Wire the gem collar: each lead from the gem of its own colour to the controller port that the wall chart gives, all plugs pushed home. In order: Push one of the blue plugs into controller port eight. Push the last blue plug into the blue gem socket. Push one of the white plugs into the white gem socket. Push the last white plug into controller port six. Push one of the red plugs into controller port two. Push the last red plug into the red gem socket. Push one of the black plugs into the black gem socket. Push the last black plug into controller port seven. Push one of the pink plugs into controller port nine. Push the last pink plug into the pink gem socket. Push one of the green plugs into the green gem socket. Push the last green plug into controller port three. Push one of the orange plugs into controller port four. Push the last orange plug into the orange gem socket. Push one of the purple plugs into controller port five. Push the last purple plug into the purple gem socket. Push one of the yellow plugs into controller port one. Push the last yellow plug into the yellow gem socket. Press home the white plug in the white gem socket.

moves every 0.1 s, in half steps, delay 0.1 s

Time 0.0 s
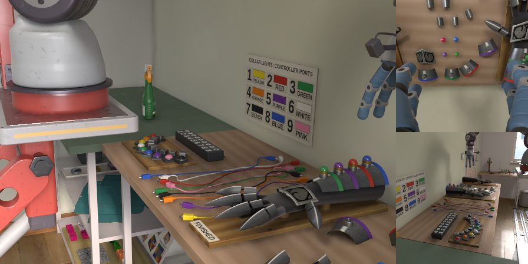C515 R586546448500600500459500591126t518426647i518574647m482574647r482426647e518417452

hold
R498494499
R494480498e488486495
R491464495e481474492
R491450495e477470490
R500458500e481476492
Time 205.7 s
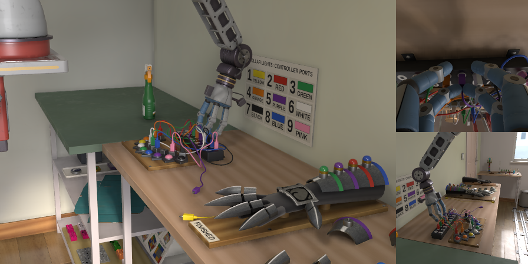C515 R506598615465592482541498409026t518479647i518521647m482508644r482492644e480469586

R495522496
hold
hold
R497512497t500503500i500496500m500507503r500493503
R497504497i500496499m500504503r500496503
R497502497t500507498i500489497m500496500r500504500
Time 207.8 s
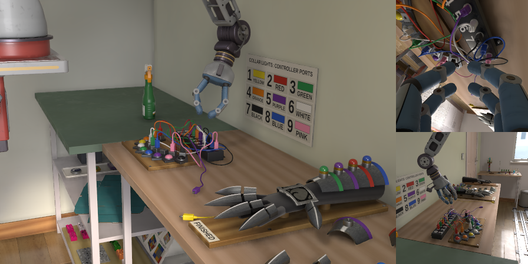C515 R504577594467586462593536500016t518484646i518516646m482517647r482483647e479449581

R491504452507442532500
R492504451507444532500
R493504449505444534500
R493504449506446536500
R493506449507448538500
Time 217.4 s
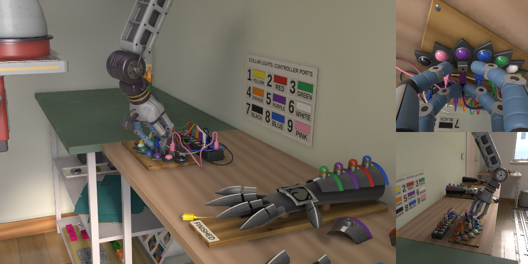C515 R473595581530587538418503557026t518479647i518521646m482509645r482493644e483452578

R500512500
R500516500
R500518500
R500518500
R500520500
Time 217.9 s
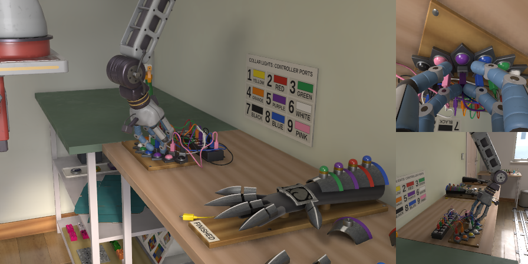C515 R473598581530587539418503557026t518479647i518521646m482509644r482492644e484455578

R500520500
hold
hold
R500510500t500503500i500497500m500507504r500493504
R500502500t500502499i500497499m500504503r500496503
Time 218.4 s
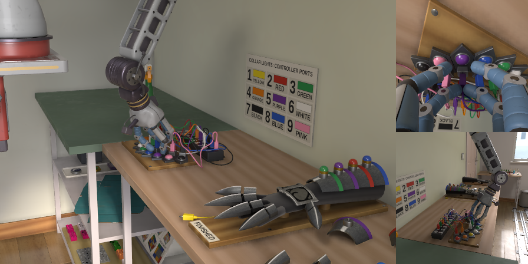C515 R473598581531586540418503557026t518479647i518521646m482509643r482492643e484456578

R500502500t500508497i500488496m500496499r500504499
R500498500t500506498i500491497m500495499r500506498
R494478492500504503500i500495499
R493458484502512504500t500500501m500496499r500504499
R508440475506530508500t500497502i500506503m500508503r500490503
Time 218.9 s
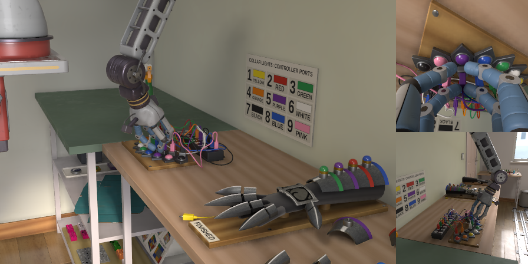C515 R472595580530587538419502559009t518486644i518511644m482508644r482493644e483451577

R528436471514548512500r500490503
R546450468519560511500i500504502m500507502
R557470473522562511500
R562484477522562511500
R564490478525562511500
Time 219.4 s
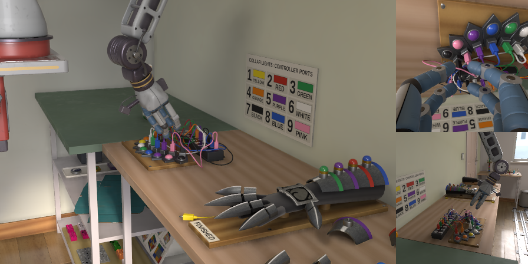C515 R482583573539585535455484588017t518484646i518516647m482516647r482484647e486439565

R562496480526562509500
R562500480528562511500
R561500481529562509500
R562500482530560508500
R561502484532560509500
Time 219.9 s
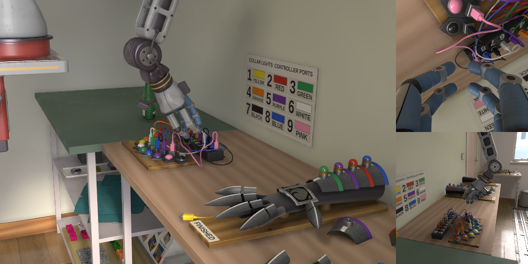C515 R499582567550581530510460591017t518484646i518516647m482516647r482484647e490439557

R560504483533560507500
R560502483534558506500
R561502481536556507500
R562502480539556507500
R562502480539556504500
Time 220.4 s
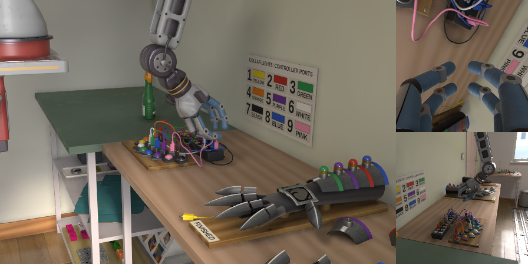C515 R515583562560576526554438557017t518484646i518516647m482516647r482484647e493442551

R562502480539556504500
R564502478540554505500
R563504475541554504500
R563504475543554502500
R563504475544552501500
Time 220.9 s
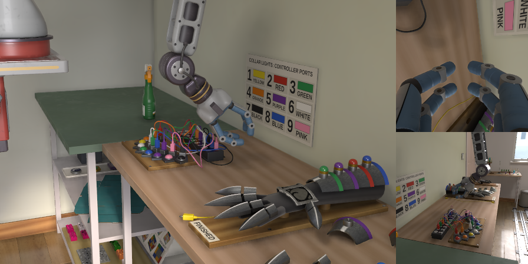C515 R532583556569570520571430499017t518484646i518516647m482516647r482484647e496445545

R564504471545552499500
R564506468545552499500
R564506468545550499500
R567508468545548496500
R567510465546548495500
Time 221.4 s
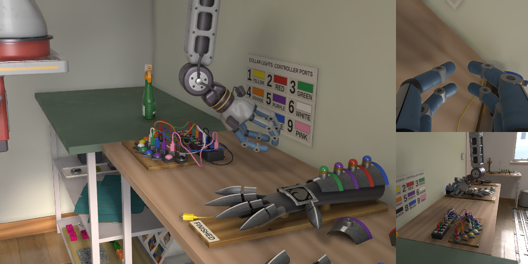C515 R549584548577562513556442441017t518484646i518516647m482516647r482484647e499451539

R569512462549548495500
R571514460551546493500
R573522457550544490500
R573528457550542488500
R568536461546538489500
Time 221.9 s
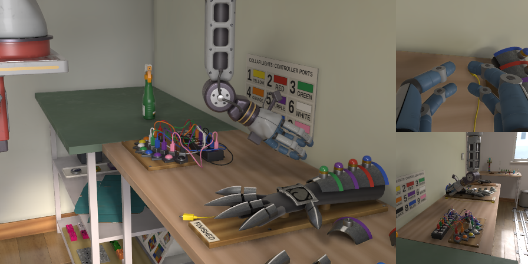C515 R568589537585553504520475405017t518484646i518516647m482516647r482484647e503463532

R559540468540532490500
R543538481526520491500
R526532491514510493500
R510518498
R503506500
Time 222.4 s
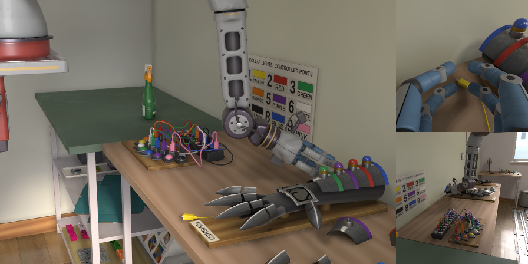C515 R580598531589545499499500400017t518484646i518516647m482516647r482484647e504476529

hold
hold
R510502501t500496500i500504500m500504500r500496500
R520504498t500494500i500506500m500506500r500494500
R525512498i500505500
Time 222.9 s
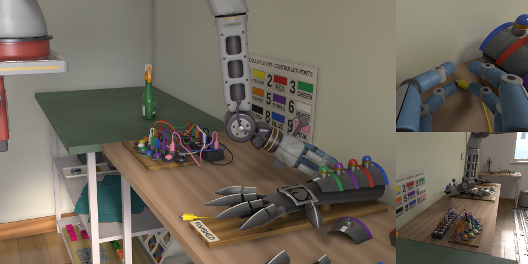C515 R582599531589545499499500400023t518480646i518519647m482519647r482481647e504477529

R523520498
R516524500
R504522501
R499514502
R495508506
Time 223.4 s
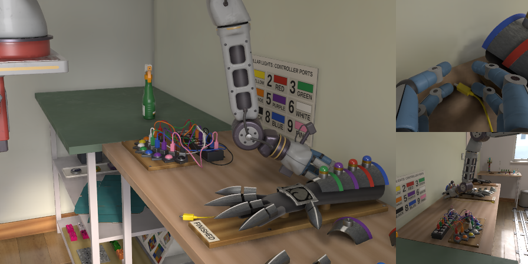C515 R585604531589545499499500400028t518478646i518522647m482522647r482478647e504483529

R490504512
R484502518
R484500518
R487500515
R492500509
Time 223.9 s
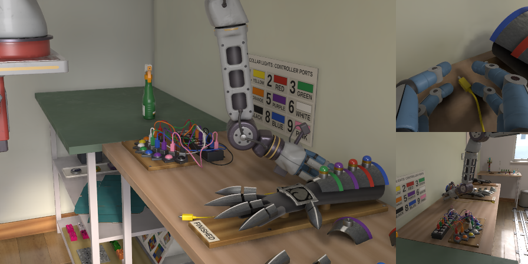C515 R582604535589545499499500400028t518478646i518522647m482522647r482478647e504483532

hold
R503490497
R504482493
R498476487
R489476482
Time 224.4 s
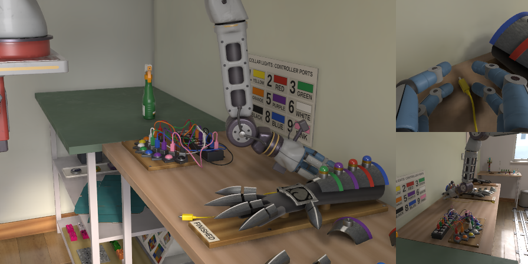C515 R582601534589545499499500400028t518478646i518522647m482522647r482478647e504480532

R482480482
R482488484
R489494491
R495500496
hold
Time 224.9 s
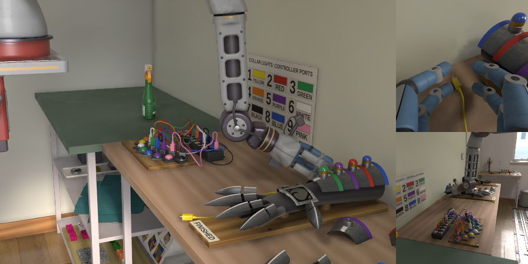C515 R578598531589545499499500400028t518478646i518522647m482522647r482478647e504476529

hold
R500500500500494500500t500501500i500498500m500498500r500502500
R500498500500486500500t500504500i500495500m500495500r500505500
R500496497501478498500i500495500m500495500r500505500
R500496497500472497500t500504500m500496500
R500500497500468497500i500496499m500496499r500505499
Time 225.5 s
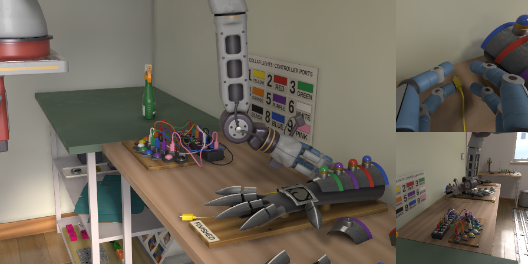C515 R578597531589545510511500401020t518481646i518518647m482518647r482482647e505476523

R500500497500466497500t500507498i500488496m500488496r500512496
R500502497501468498500t500499500i500499500m500499500r500501500
R500504497501472498500t500499501i500503501m500503501r500496501
R500504497501480498500r500494502
R500500497501488498500
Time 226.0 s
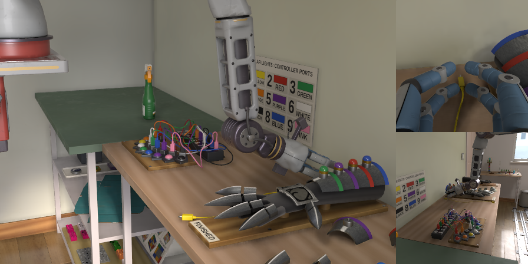C515 R578598531584543533537500407015t518483646i518514646m482515646r482486646e505478511

hold
R500500500500498500500
hold
hold
R506508502500496500500t500502500i500499500m500499500r500502500
R510518503500494500500t500503499i500497499m500497499r500503499
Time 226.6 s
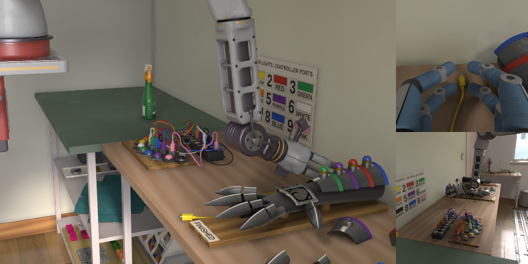C515 R578598531583543537540500409016t518483647i518516646m482516646r482484647e505479510

R512528505500494500500t500507498i500491497m500491497r500510497
R510530506500494500500t500501500i500501500m500501500r500501500
R507524504t500503499i500496499m500496499r500505498
R504516501t500498501i500503502m500503502r500496502
R502508501t500498501
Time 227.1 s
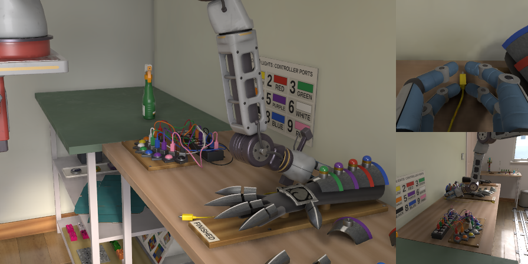C515 R580604532581542541545500411007t518488646i518511645m482512645r482490645e504486509

hold
Rr500496501
Rm500503501r500495501
Rt500493500i500508500m500490497r500510496
Rm500484493r500516493
hold
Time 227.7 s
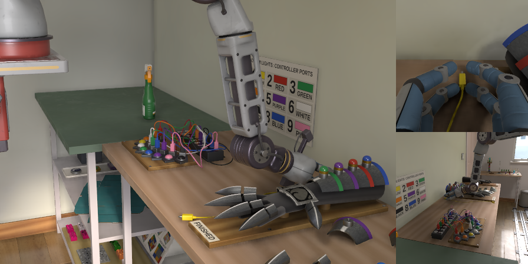C515 R581605532581542541545500411019t518482647i518517647m482510645r482492644e504487509

Rt500498500m500488494r500511494
hold
hold
Rm499489495
Rm499489495
Rm499489495
Rm499489495
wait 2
R497482503
R492460509499500504500
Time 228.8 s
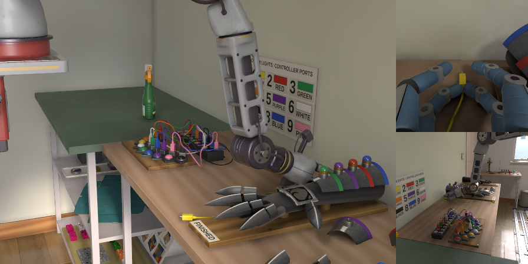C515 R580604533581542541545500411027t518479647i518521647m482509645r482492644e504485509

R482438527494498513500
R468430546488498524500
R454436566485496530500
R445450579483494533500
R443464585480494533500
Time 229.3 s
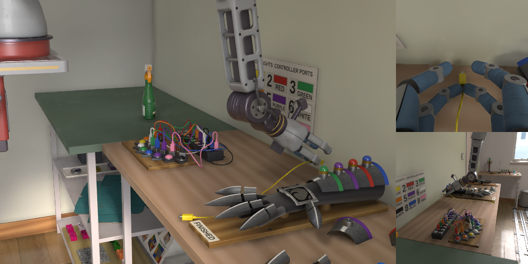C515 R571589546569562537547500412027t518479647i518521647m482509645r482492644e503458522

R440470586477494533500
R440476586477494533500
R440478586477494530500
R440482586477496530500
R440484586477496530500
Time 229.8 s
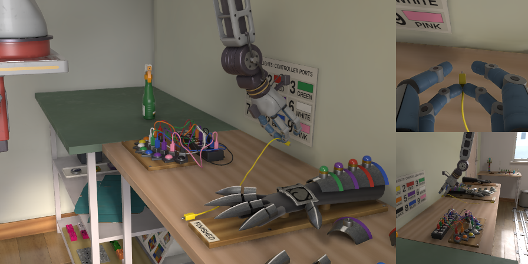C515 R555583568547585525552497414027t518479647i518521647m482509645r482492644e495440544

R440486588476496532500
R437488589474496530500
R435490589474498530500
R435492589477498530500
R433494590478498531500
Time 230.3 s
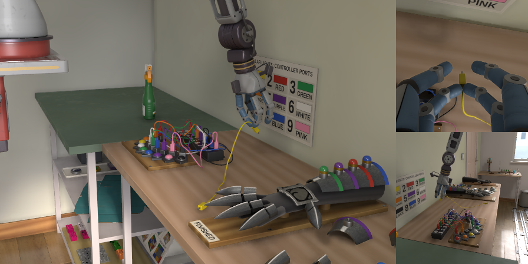C515 R538581590521598506555493417027t518479647i518521647m482509645r482492644e484436565

R433494590478500531500
R432496589480500530500
R432498589480500530500
R433498587482500530500
R433500587484500528500
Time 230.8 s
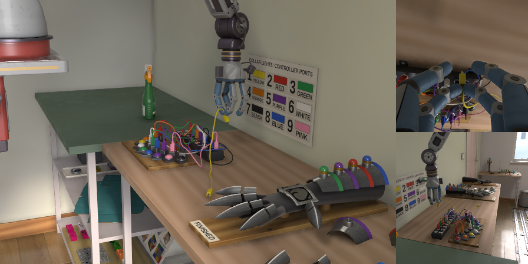C515 R520580614494599488558494419027t518479647i518521647m482509645r482492644e476444583

R432504586485498527500
R430508588488496526500
R430514585490494523500
R434524580492494519500
R444540563493496518500
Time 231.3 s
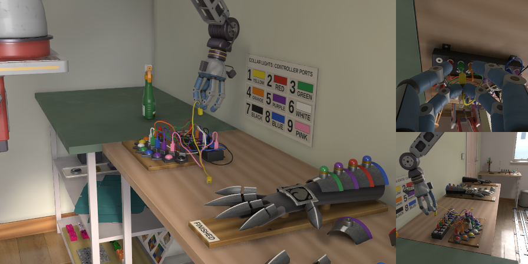C515 R501582636474594477562498422027t518479647i518521647m482509645r482492644e469462597

R458550540495496515500
R474546518497498510500
R486534504
R497520497
hold
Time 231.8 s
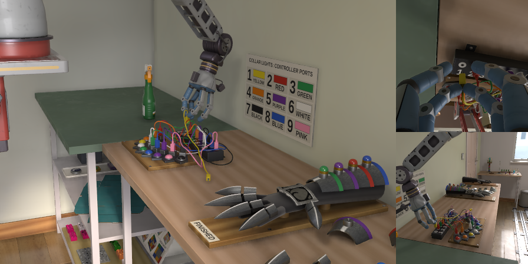C515 R494592641467591473563500423027t518479647i518521647m482509645r482492644e467477600

hold
hold
R502506501499500502500
R502512501497500500500
R500516500
R500512500
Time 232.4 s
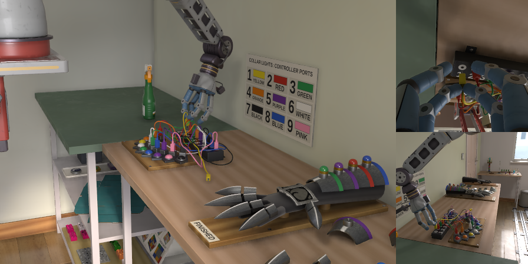C515 R495594641467590473563499422027t518479647i518521647m482509645r482492644e466480600

R500512500
R500510500
R500510500
R500512500
R498516499
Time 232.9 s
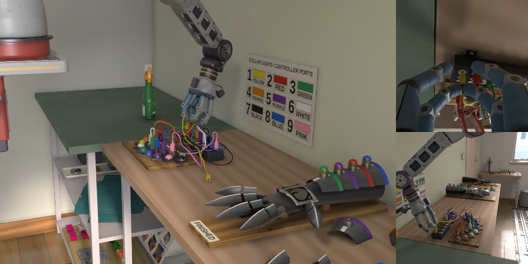C515 R495596641467590472563499423027t518479647i518521647m482509645r482492644e466483600

R497520497
R497520497
R497522497
R495522496
hold
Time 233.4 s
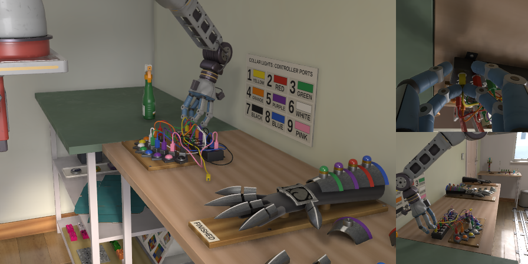C515 R494598641467590472563499423027t518479647i518521647m482509643r482492643e466485600

hold
R497512497t500502500i500498500m500507504r500493504
R498504499t500505500i500495500
Rt500505498i500493498m500500501r500499501
R500496500t500505498i500492497m500493498r500506498
R507476504503498500500t500501500i500499500m500503500r500496500
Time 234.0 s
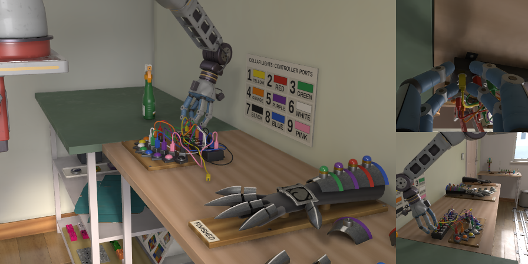C515 R494599641467590472563499423016t518484646i518516646m482513646r482488646e466484600

R512452508506490500500m500505501r500494502
R511432502509470502500r500493502
R507422495509450508500t500499501i500501501m500503501r500497501
R504424480510440513500
R503436466507436516500
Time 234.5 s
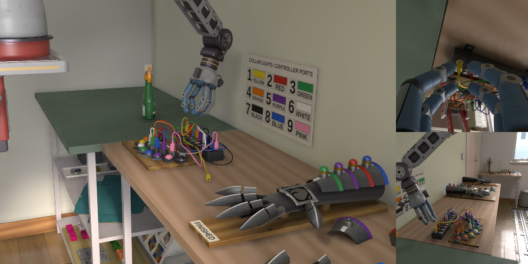C515 R497584641471591470581506441017t518484647i518516646m482516647r482483647e466468600

R502450452504434520500
R500464448503436524500
R500476442502438525500
R501486440502438528500
R500492439502438528500
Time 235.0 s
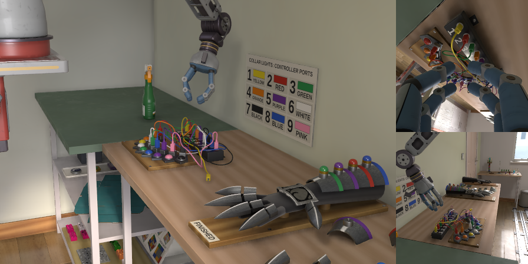C515 R497573627474587459596526495017t518483647i518516647m482517647r482483647e466456597

R500496439501438530500
R500498442501440533500
R501500440501442535500
R502502439501442535500
R502502439502442538500
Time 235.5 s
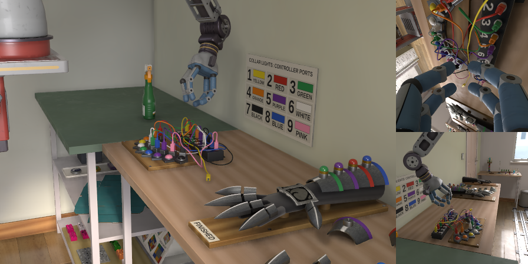C515 R497572611475581447573551544017t518483647i518516647m482517647r482483647e468452594

R503506442500444540500
R504506440500446540500
R507506440502448541500
R508506438502448544500
R508508438504448545500
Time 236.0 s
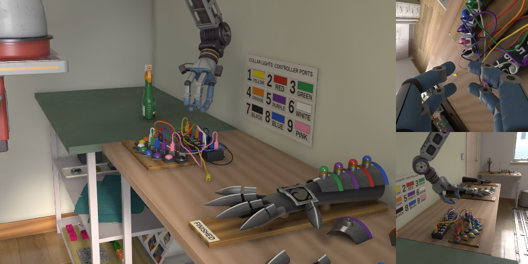C515 R498573594475574437521568571017t518483647i518516647m482517647r482483647e472453591

R508510438504450545500
R511512438504452548500
R511516438502452549500
R515518436502454549500
R516522438504456551500
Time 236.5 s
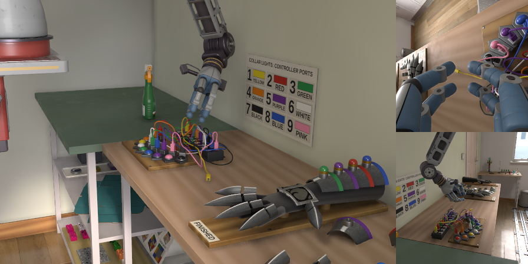C515 R500576578475566429461560569017t518483647i518516647m482517647r482483647e477456587

R518528436505456552500
R518534436507456553500
R518544439507458553500
R518554442505460552500
R516560448507464548500
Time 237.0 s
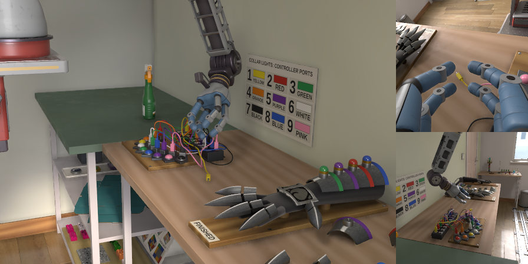C515 R505585561474558423416526548017t518483647i518516647m482517647r482483647e484467581

R512562458506470539500
R509552471503482527500
R503538481501490514500
R501518490
hold
